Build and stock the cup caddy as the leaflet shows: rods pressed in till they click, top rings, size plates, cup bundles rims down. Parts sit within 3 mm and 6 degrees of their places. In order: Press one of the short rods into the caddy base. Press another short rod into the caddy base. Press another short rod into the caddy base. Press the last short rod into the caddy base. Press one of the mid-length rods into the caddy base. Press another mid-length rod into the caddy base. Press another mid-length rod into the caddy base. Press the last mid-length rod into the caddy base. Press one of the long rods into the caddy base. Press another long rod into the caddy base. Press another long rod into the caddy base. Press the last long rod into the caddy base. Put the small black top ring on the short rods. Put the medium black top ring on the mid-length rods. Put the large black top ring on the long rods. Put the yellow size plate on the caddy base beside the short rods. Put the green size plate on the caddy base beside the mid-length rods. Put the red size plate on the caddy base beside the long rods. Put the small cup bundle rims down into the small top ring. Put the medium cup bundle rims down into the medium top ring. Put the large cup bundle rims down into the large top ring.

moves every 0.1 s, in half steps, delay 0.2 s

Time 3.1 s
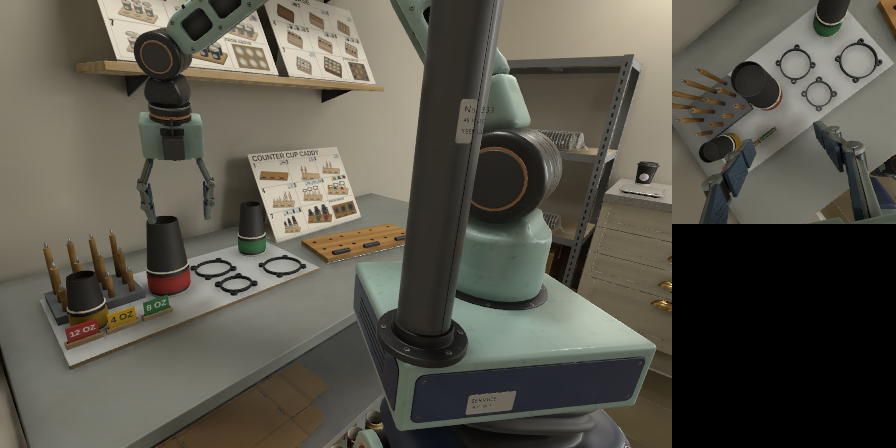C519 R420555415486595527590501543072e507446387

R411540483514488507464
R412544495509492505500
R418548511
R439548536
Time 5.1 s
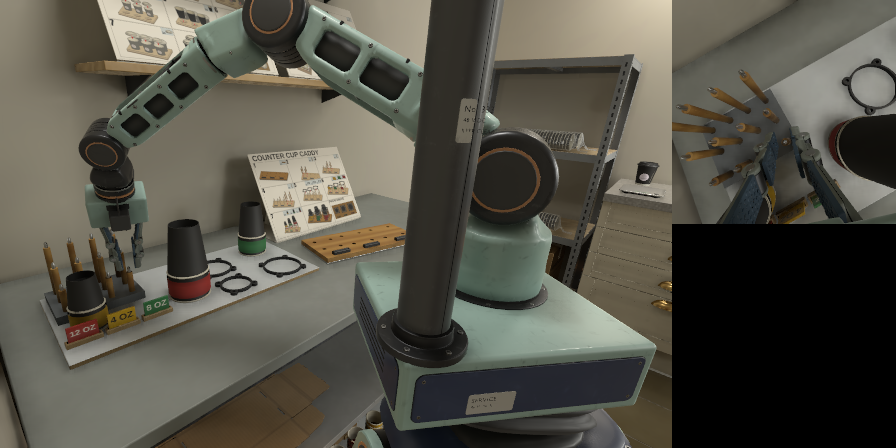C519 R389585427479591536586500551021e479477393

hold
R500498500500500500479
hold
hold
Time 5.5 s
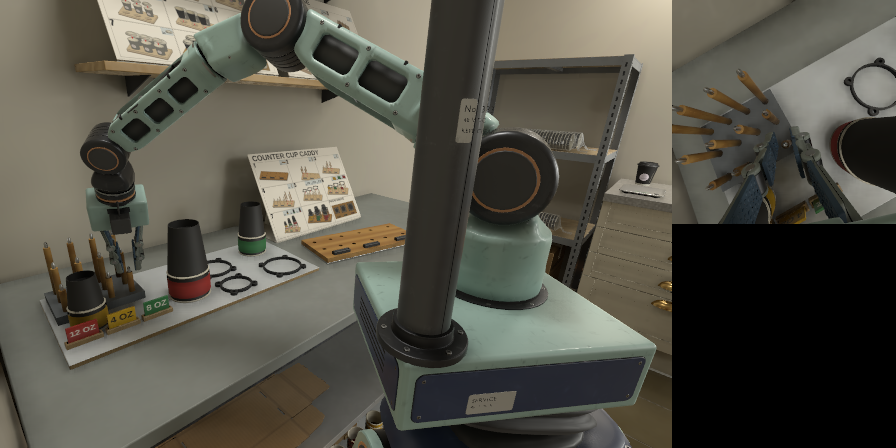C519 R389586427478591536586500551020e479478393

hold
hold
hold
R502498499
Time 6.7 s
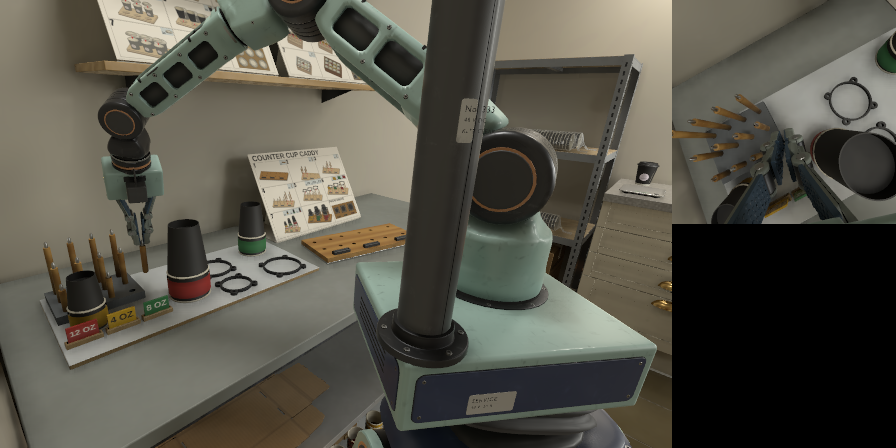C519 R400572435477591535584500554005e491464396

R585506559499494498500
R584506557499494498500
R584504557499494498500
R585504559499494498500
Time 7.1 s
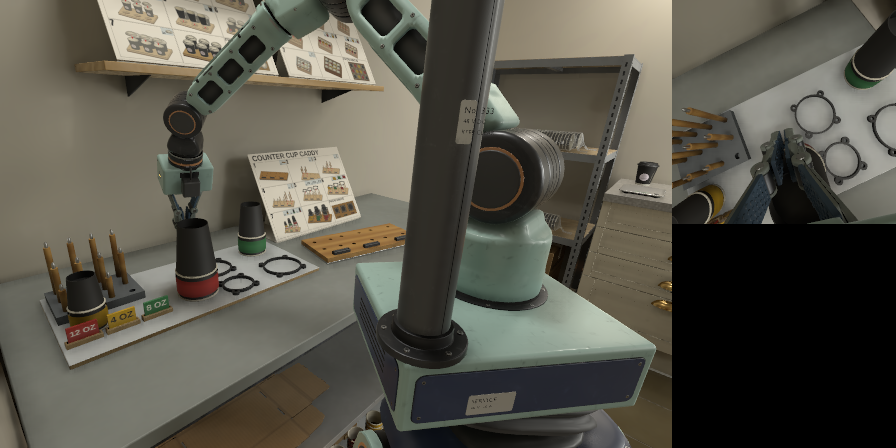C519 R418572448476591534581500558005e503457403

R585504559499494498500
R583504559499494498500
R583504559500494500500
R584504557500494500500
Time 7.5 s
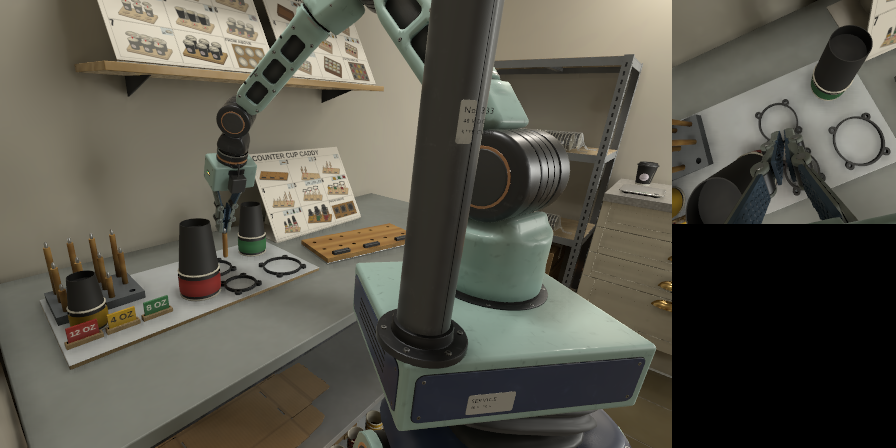C519 R437573461475591532579500562005e516453409

R584504557500494500500
R583506559500494500500
R583506559499494498500
R584504557500494500500e578512537
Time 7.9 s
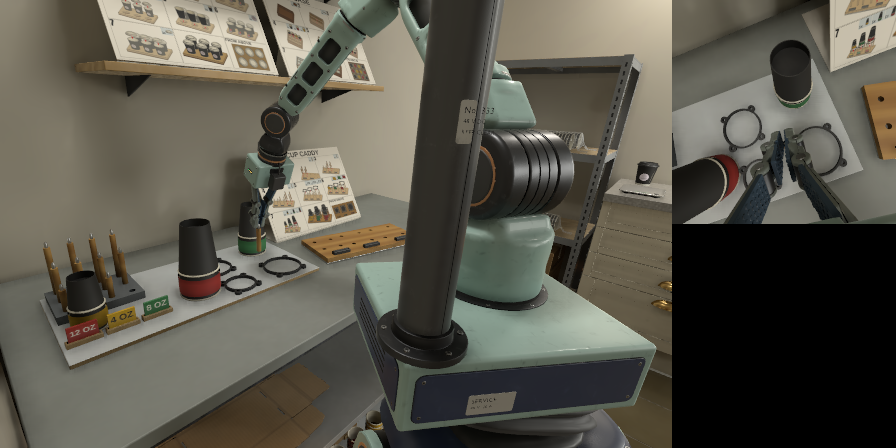C519 R455574474473591531576500566005e529453415

R584504557500494500500e582516536
R585504559500494500500e579520533
R584504560498494501500e578522528
R583506559498494501500e577526524
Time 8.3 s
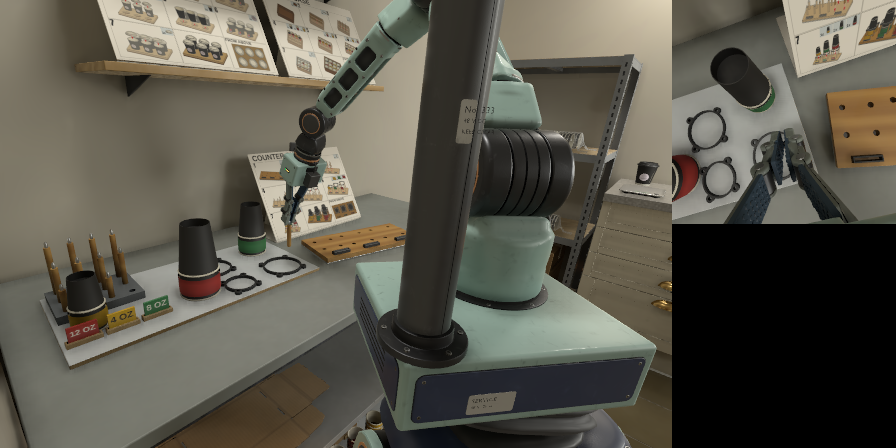C519 R474575487472591530572500569005e546456423

R584504560500494500500e579530523
R581504557500494500500
R577504555503494500500
R572504552503494500500
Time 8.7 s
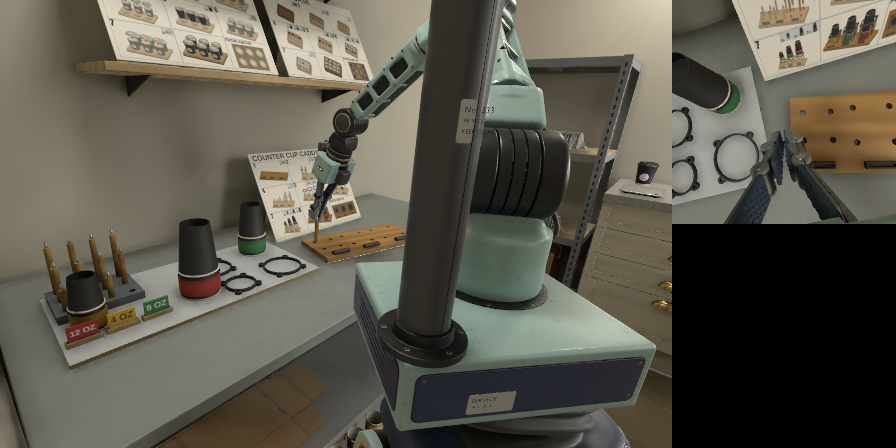C519 R492576500471592528569500572005e563462428

R555504538500496500500
R536502525
R517502512500498500500
R505500503
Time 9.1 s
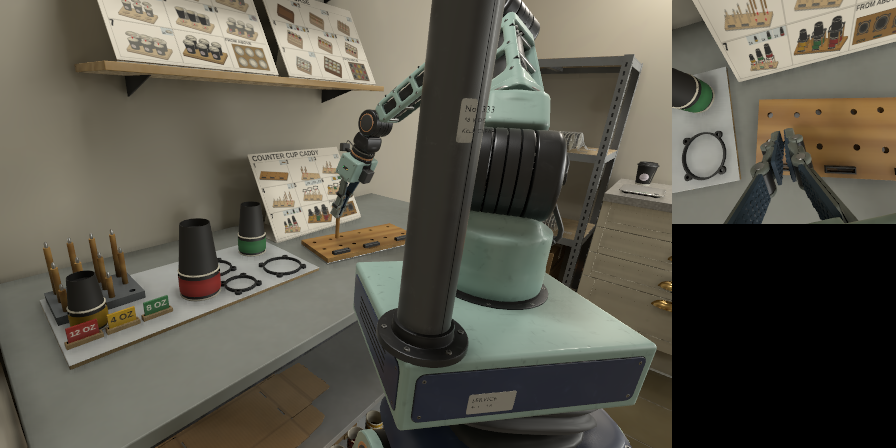C519 R505577508469591527567500574005e573468431

hold
hold
R502514499502502499500
R503526500503502497500
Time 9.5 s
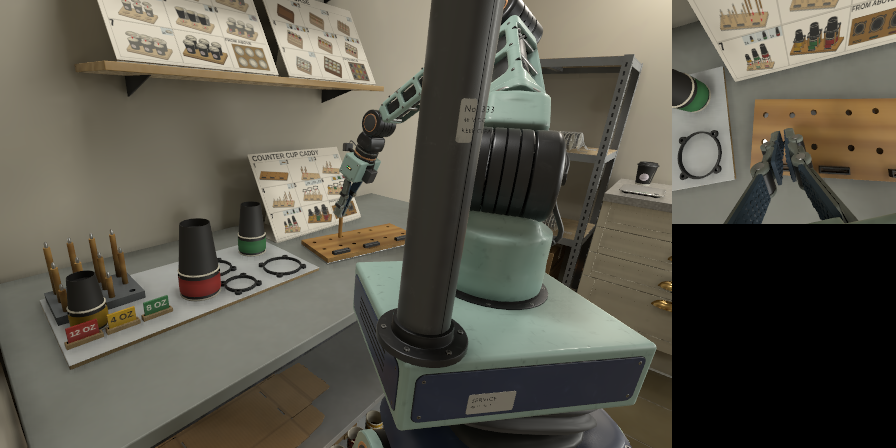C519 R505577509469591527566500575005e574468431

R503530500
R504530499502500499500
R502528499
R500526500
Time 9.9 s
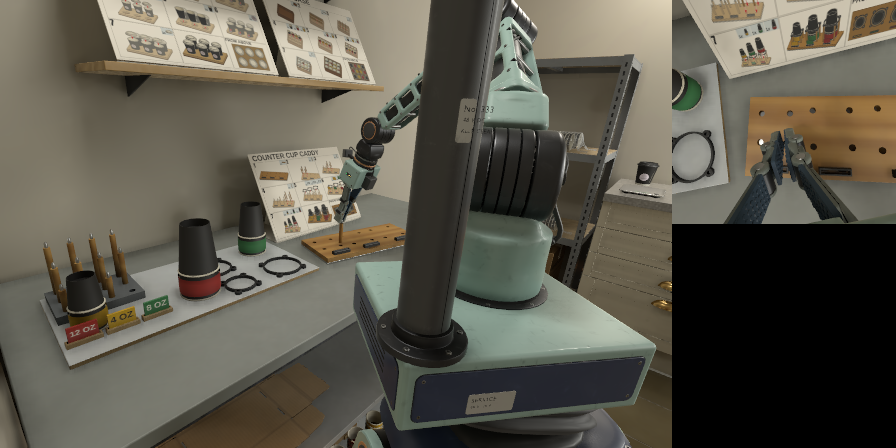C519 R506583509471591528567498574005e572470432

R500526500
R500526500
R503524497
R503524497
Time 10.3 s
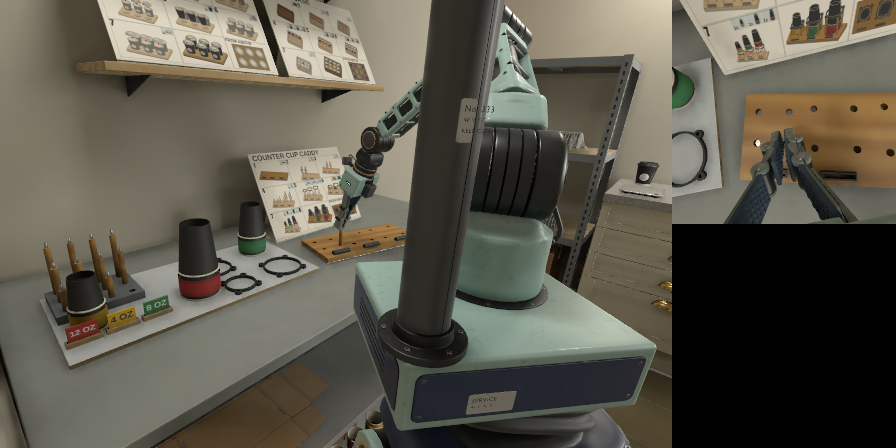C519 R506587509470591529567498575005e571472434

R503510497
R503494497
R502490499
hold
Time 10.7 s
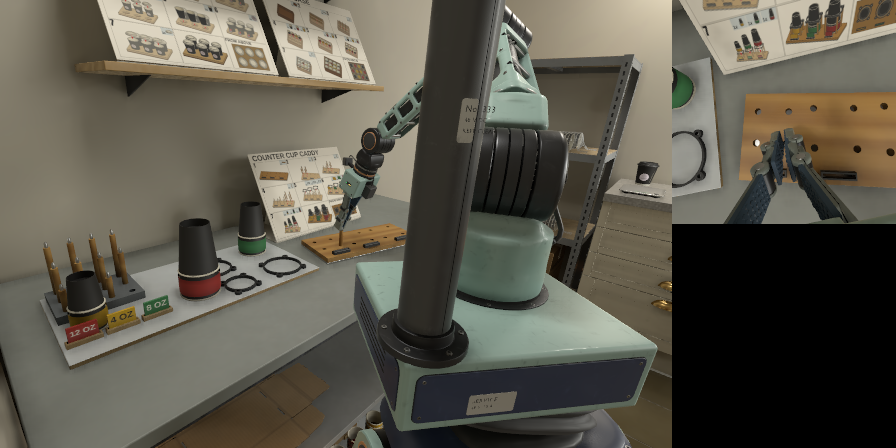C519 R506587509470591529567498575005e571471433

hold
R500490500500500500515
hold
hold
hold
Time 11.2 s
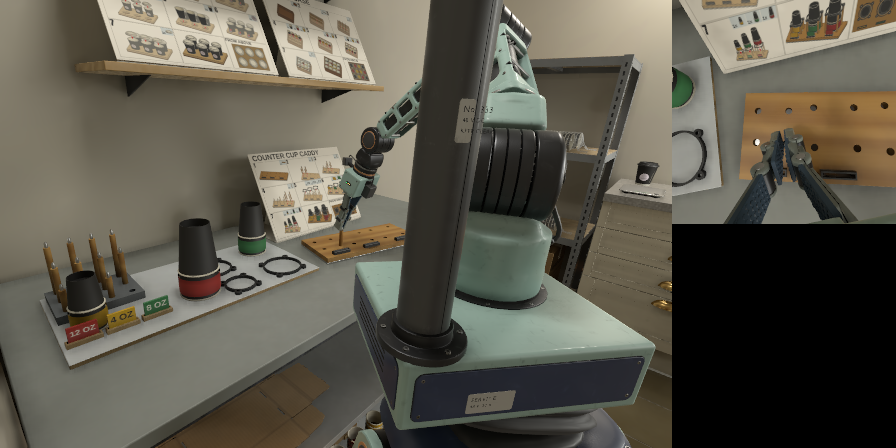C519 R506587509471591528567498575009e571471433

hold
hold
R492492499
R476480502
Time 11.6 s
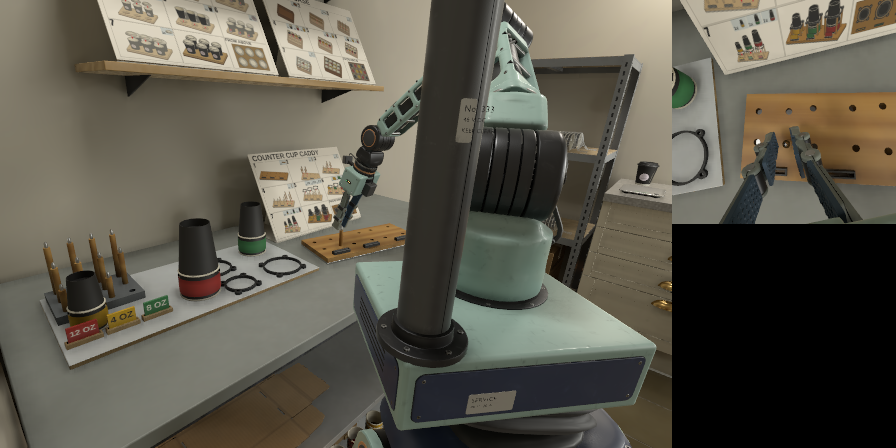C519 R506586509471591528567498575021e571471433

R453468500499500498500
R431460492497500497500e457486499
R415456479497502497500e446480495
R411460468497502497500
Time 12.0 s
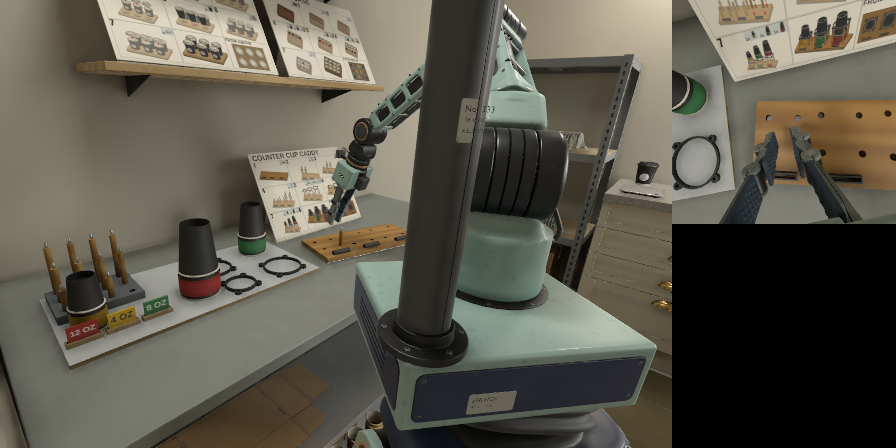C519 R496580508471592527567498575021e565469433

R409468459497500497500
R406474453497500497500
R411482446497502497500
R410484442
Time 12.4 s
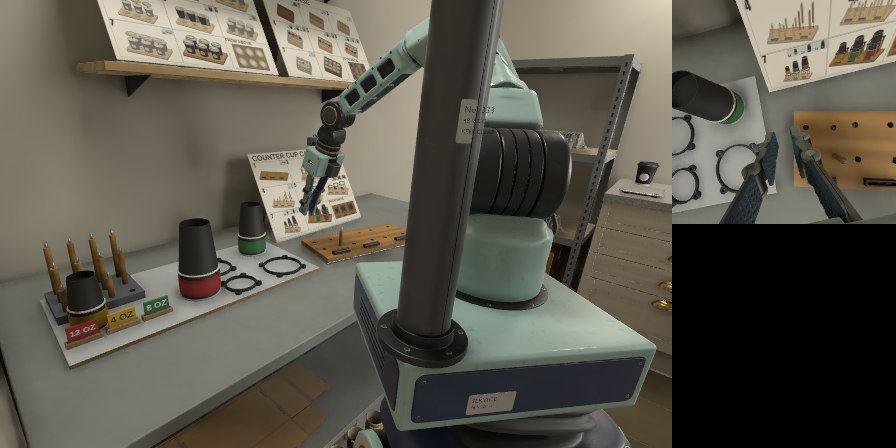C519 R477572500474593526567498574021e551463430

R412488441496500498500
R412490441496500498500
R410492439497500497500e441500489
R412492438497500497500
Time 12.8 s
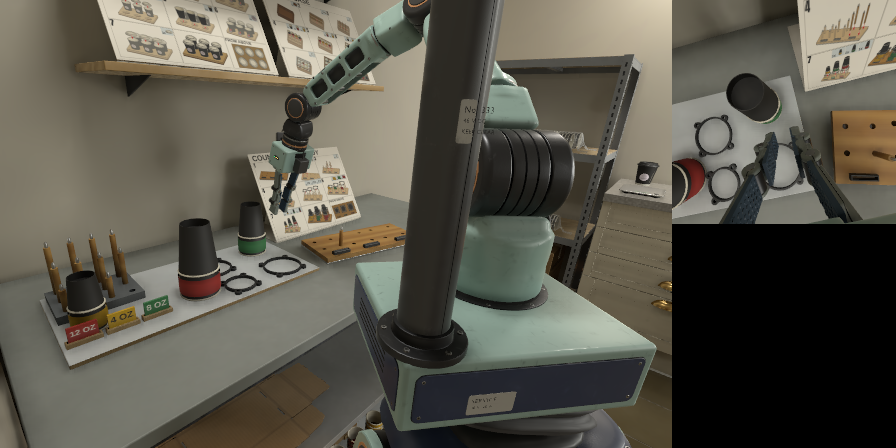C519 R457569487476594524568499573021e537461426

R414494437496500498500
R415498438496500498500
R412498435497502497500
R414502434497502497500
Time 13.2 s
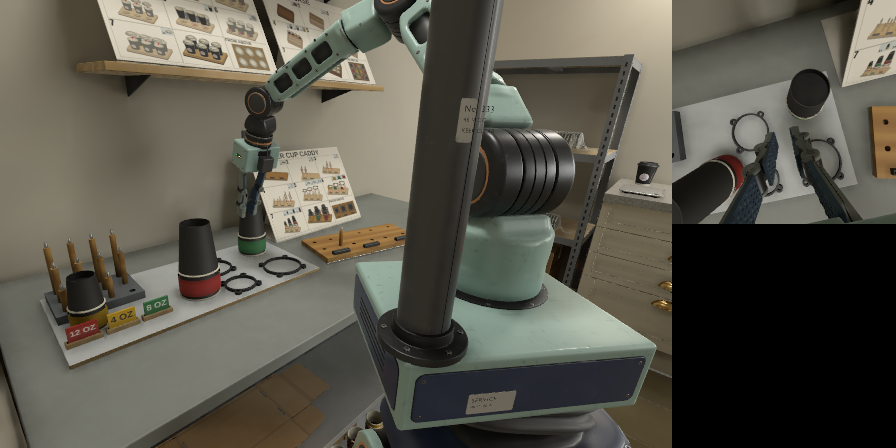C519 R438568473477595522568499573021e524462423

R418504433497500497500
R418506430
R421510430499500498500
R423514429496502498500e441530479
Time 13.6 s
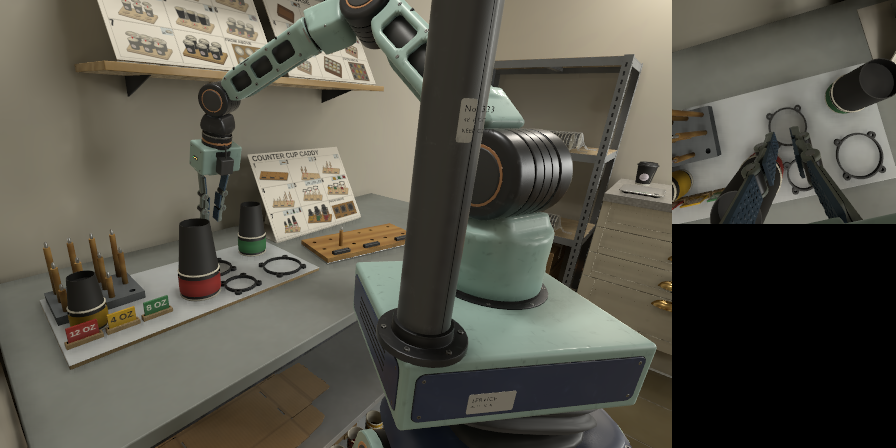C519 R420569458480596520568499573021e510465418

R423518426e439536480
R426520426499500498500
R428522422499500498500
R429524421497500497500
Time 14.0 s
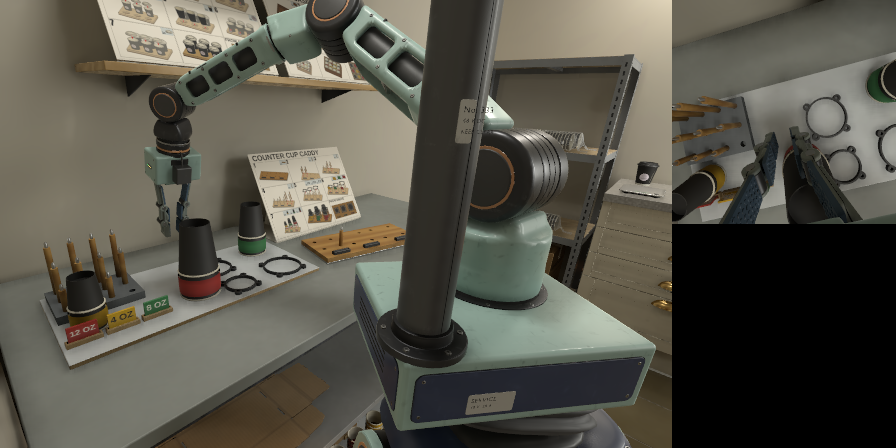C519 R403572442482597518569500572021e496473413

R432526424496500498500
R436528429497500500500
R447526440499500498500
R464518457
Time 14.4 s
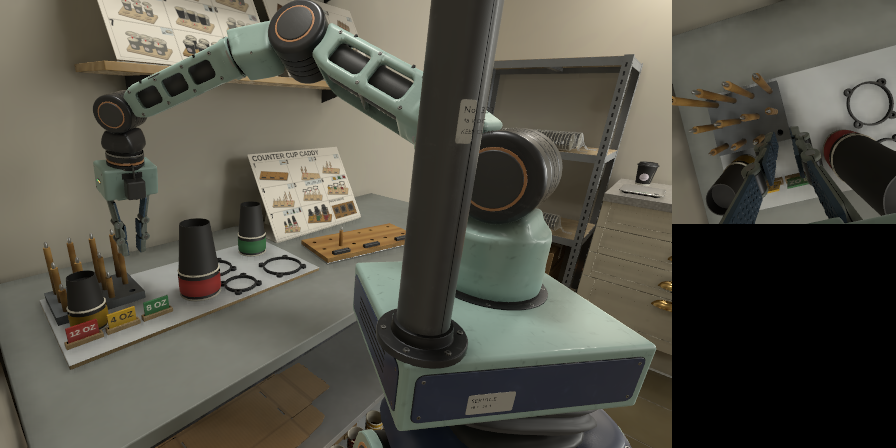C519 R389578425484597516569500572021e483483404

R478510474498500501500
hold
hold
hold
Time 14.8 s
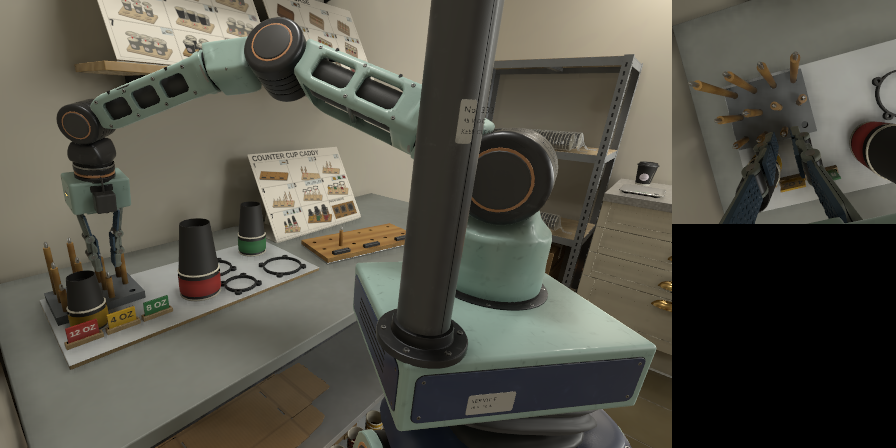C519 R383581418485598515569500572021e478487400

R500500500
R498502501
R495514504
R492524506
R491528508
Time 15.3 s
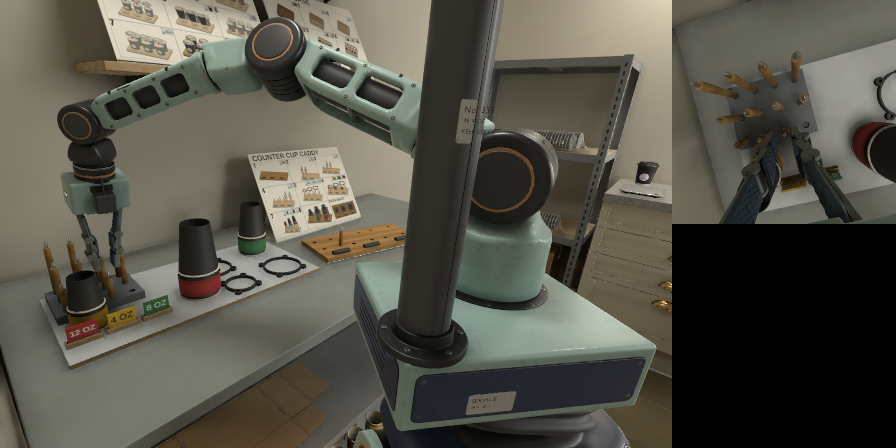C519 R383581419484598515569500572021e478488400

R492524509
R495512507
hold
hold
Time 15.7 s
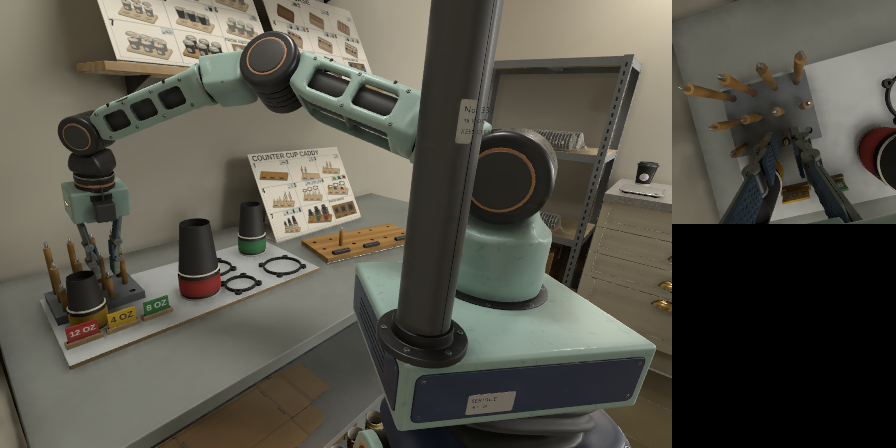C519 R381586420484598515569500572021e476493400

R500500500500502500479
hold
R500500500
hold
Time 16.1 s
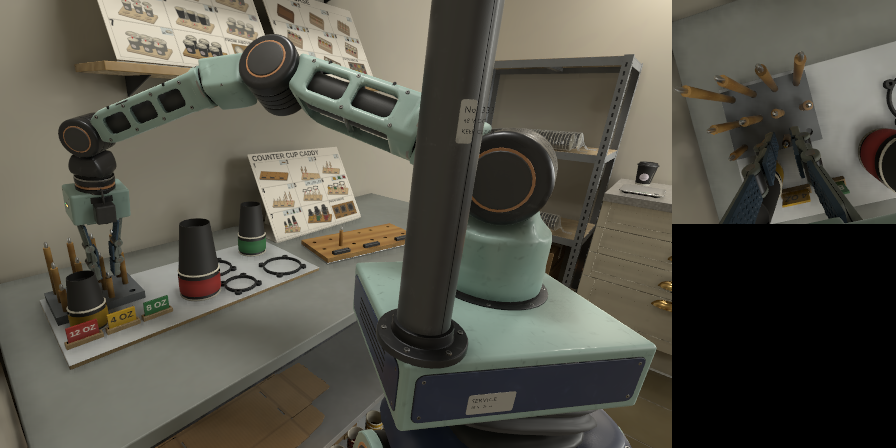C519 R381587420484598515570500572014e476493400

hold
hold
R500496500
R500480500
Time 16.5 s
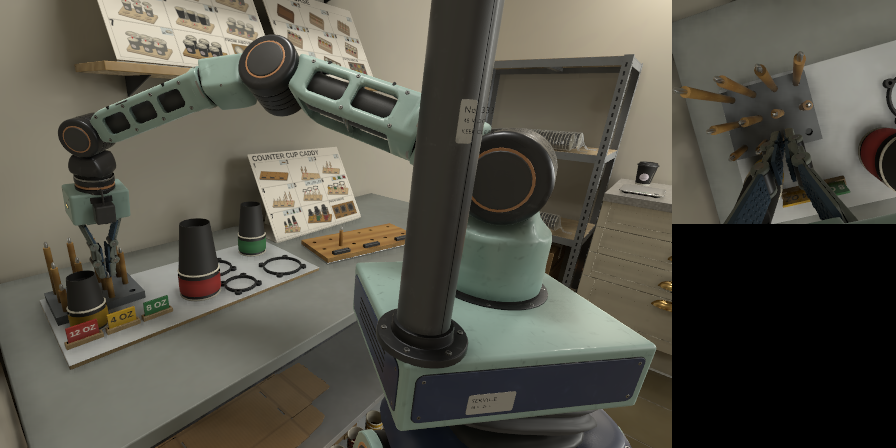C519 R381586420485598515570500572005e476493400

R501464502
R508456509
R519458520
R539466540500502500500e537462532
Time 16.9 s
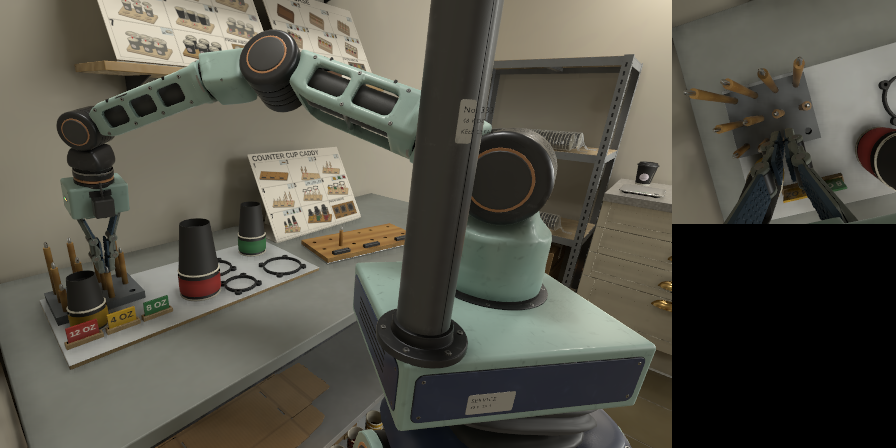C519 R382581421484598515570500572005e477489400

R559476558500504500500e549458543
R568484569500504500500e553460545
R572490570499506498500
R573494569
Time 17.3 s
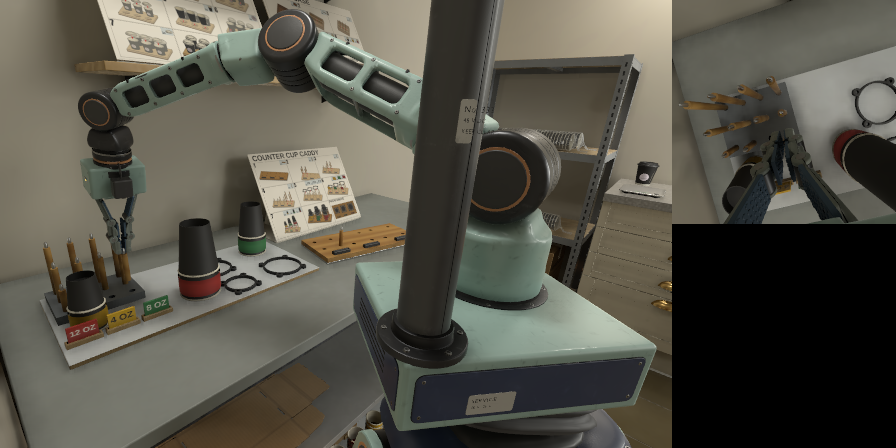C519 R391575431484597516571500570005e487480408

R574494571499504498500
R575494568500506500500
R579498567
R581498566500504497500
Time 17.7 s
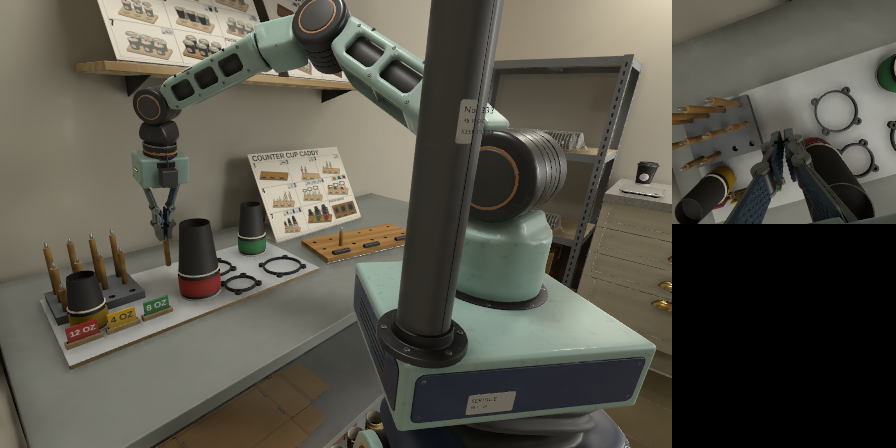C519 R407573446485598516574500568005e499473416

R582498564500506497500
R581502560499506498500e557482525
R585502559500506500500e560484525
R587504558
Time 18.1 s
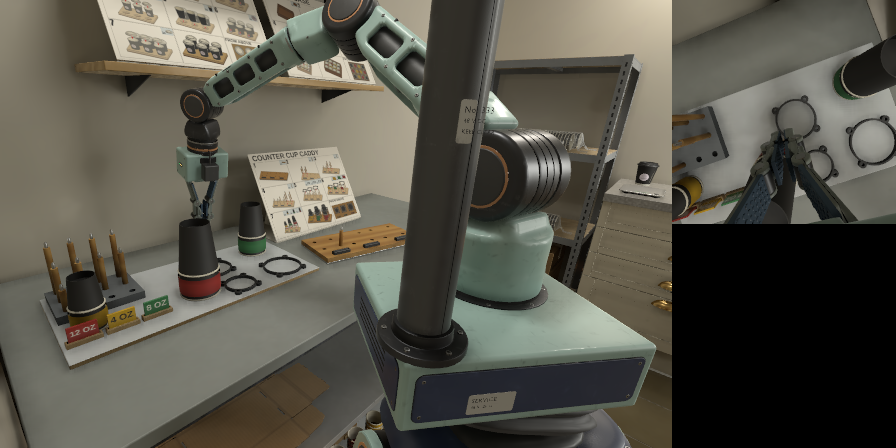C519 R424573461486598517576500565005e511468421

R586504553500504500500
R588506552500506497500
R586508551
R586510551499504498500
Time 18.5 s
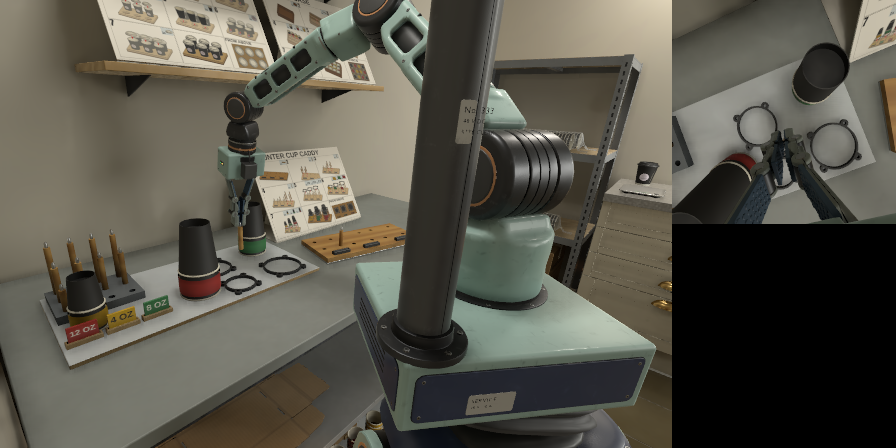C519 R443574473487598517578500562005e523465425

R586512551500506500500
R589512551500506500500e555500516
R588512549500504500500e558504517
R591514549500504500500
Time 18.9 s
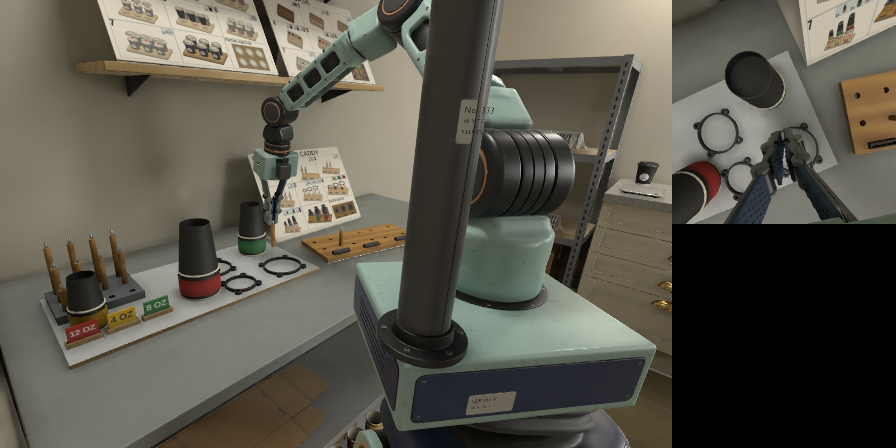C519 R462576484488598518581499559005e534464428

R587514548500506500500
R582514546
R577512543502504499500
R558510532
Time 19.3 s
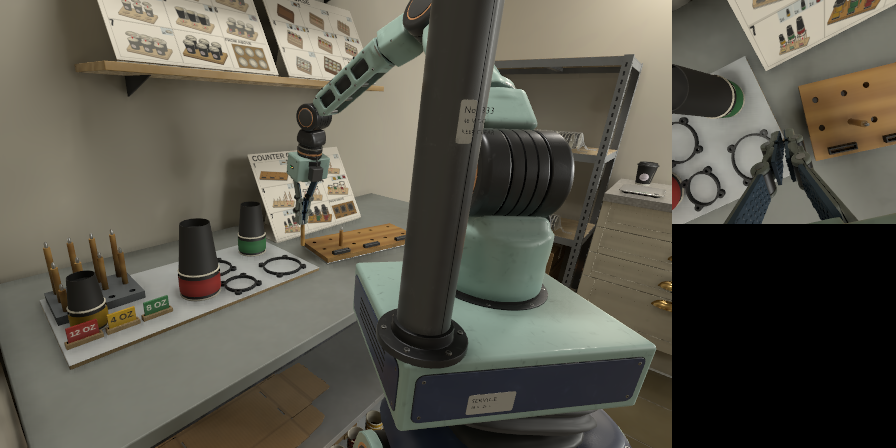C519 R482579495488598518583500556005e545465431

R536506522
R519504510
R507500502500502500500
hold
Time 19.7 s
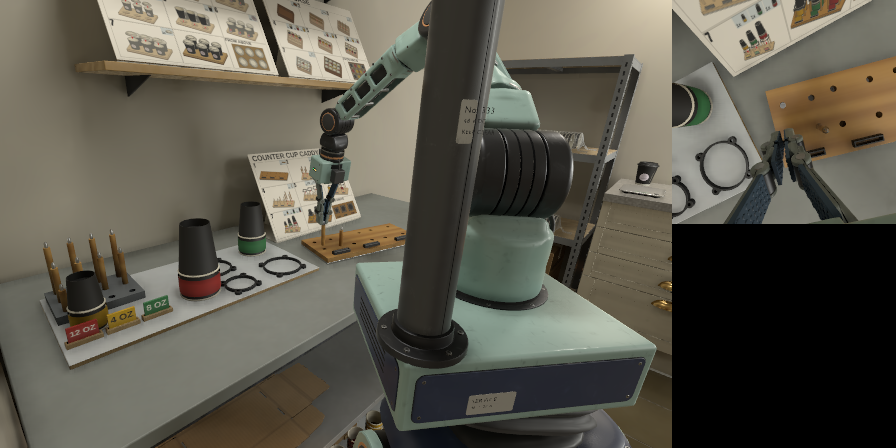C519 R493581502489598519583499555005e550466432

hold
R497514500
R497524500498500501500
R497528500
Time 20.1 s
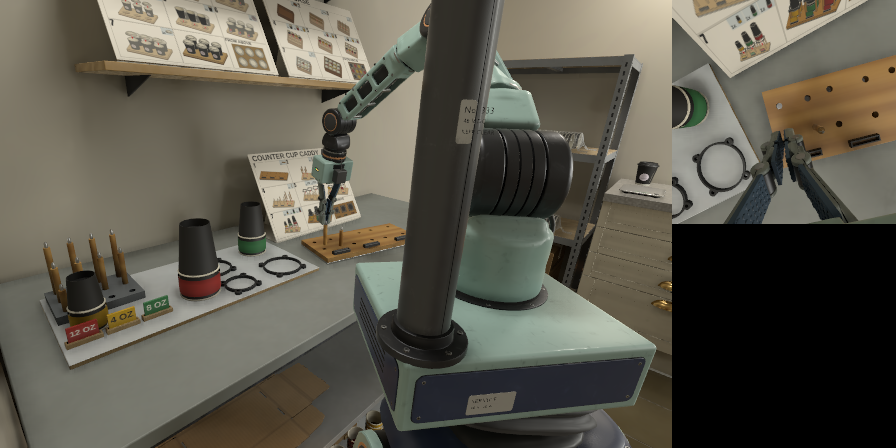C519 R493581502489598519584499554005e550467433

R500526500498498501500
R500528500
R500528500500500500500
R500524497
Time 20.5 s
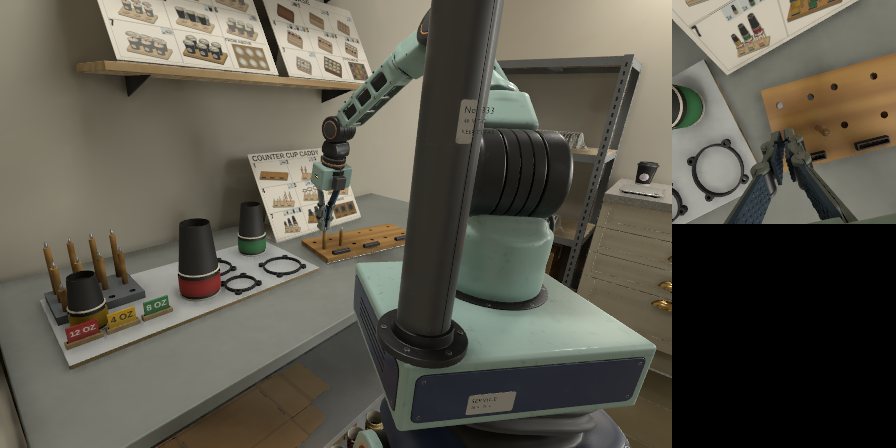C519 R493587502488598517583500555005e550470435

hold
R500508497e507504502
R500492497
R499490498
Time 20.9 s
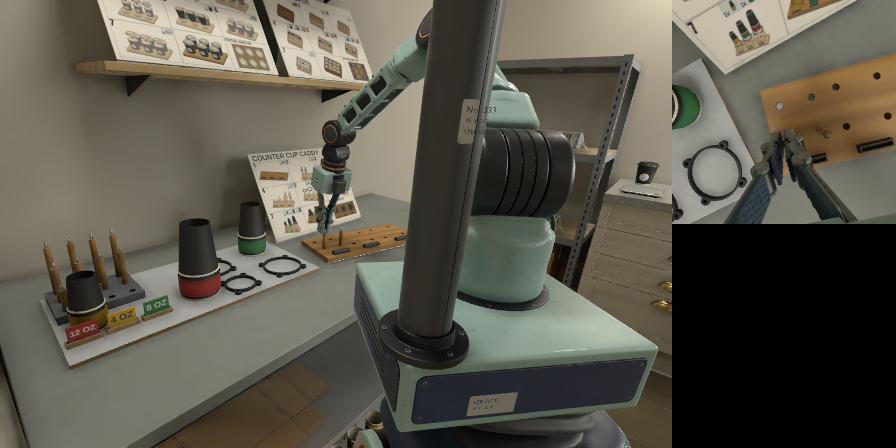C519 R493588502488598518584500555005e550470435

hold
R499488498
hold
R500488500500500500515
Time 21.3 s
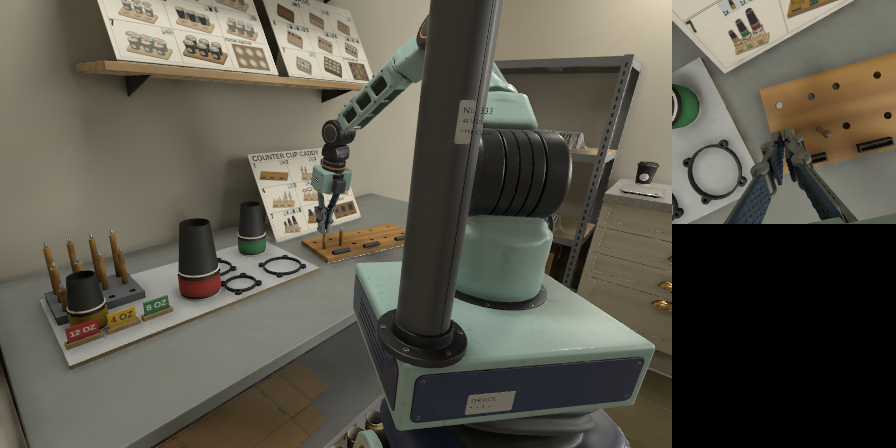C519 R493588502488598518584500555005e550470435

hold
hold
R502504499
R499502498
R487488503500498500500
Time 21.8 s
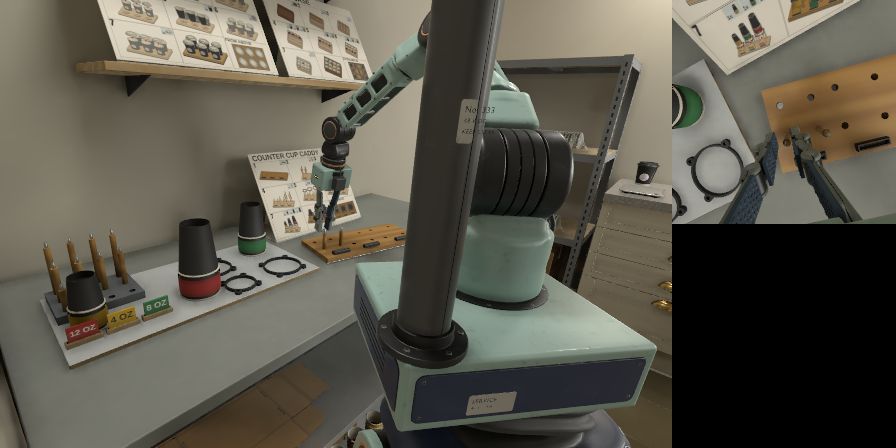C519 R493586502488598518584500555021e550470435

R471474506501496502500
R446466498501494502500
R426462483501492502500
R415466469501492502500
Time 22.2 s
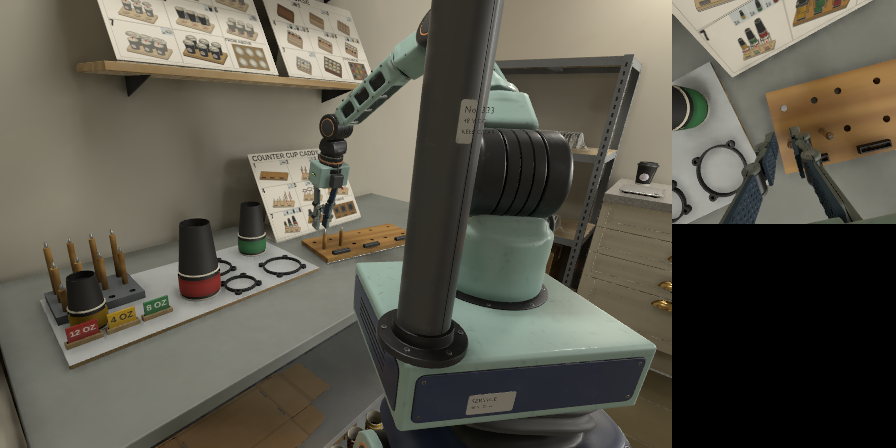C519 R489583502487598518583500556021e547469434

R415474457501492502500
R412480448501490502500
R413484445501490502500e460492486
R416488443501492502500e461496488
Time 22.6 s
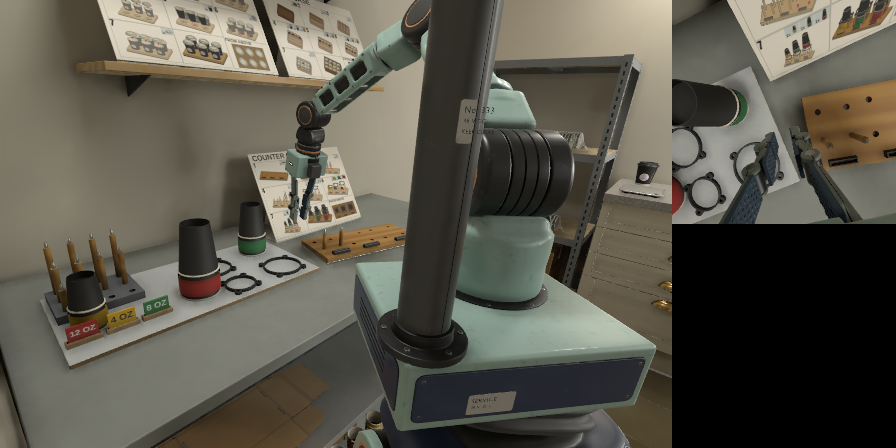C519 R470576495485597518579501562021e538466431

R416488443501492502500
R416488443501490502500
R416490443501490502500
R416492440501490502500
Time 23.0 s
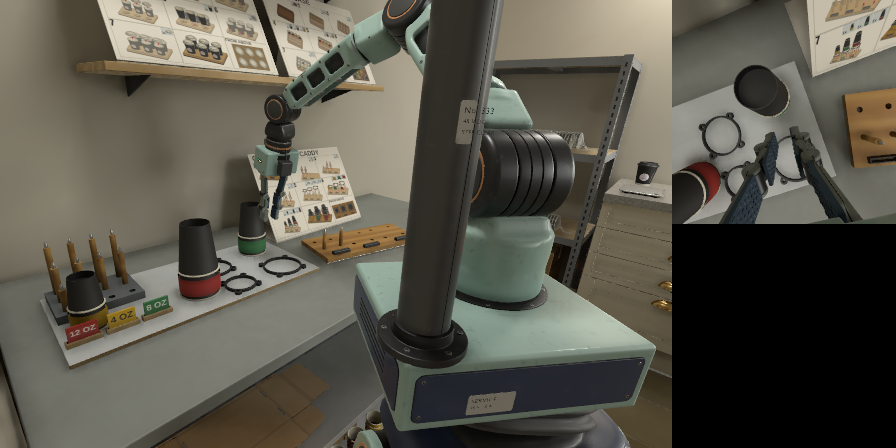C519 R451573482483597518574501567021e528465427

R416492440501490502500
R416494440501490502500
R418496438503492503500
R421500436503490503500e455510483
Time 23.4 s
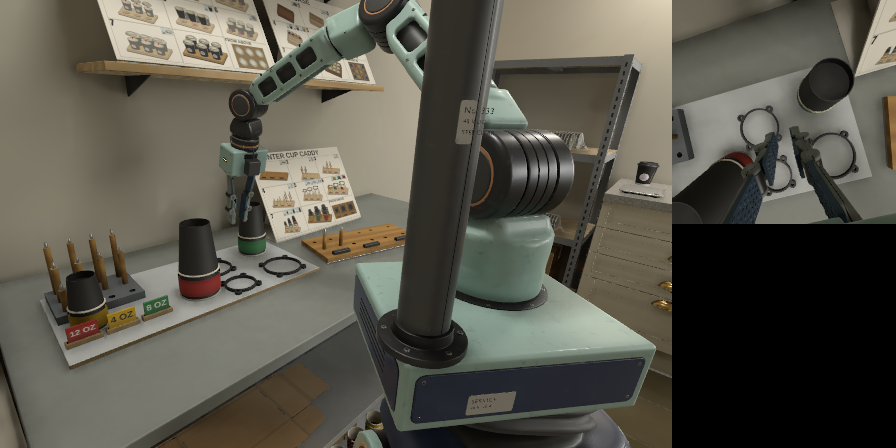C519 R433571469481597518569500572021e517466423

R419500434501490502500e453516484
R422504432501492502500e451518481
R423508429503490503500e450516477
R428510430503490503500e450518474
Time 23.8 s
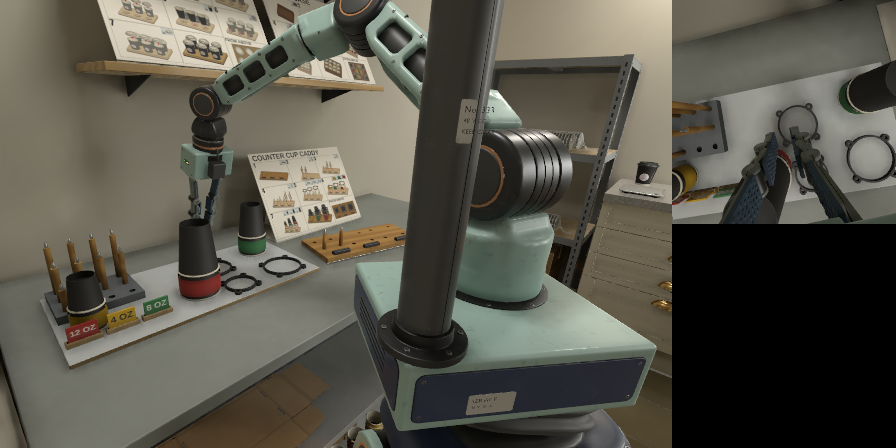C519 R415571454479596517564500577021e506469419

R430512428500490503500e450520471
R430516425501490502500e450522468
R430518423503490503500
R435520422503492503500
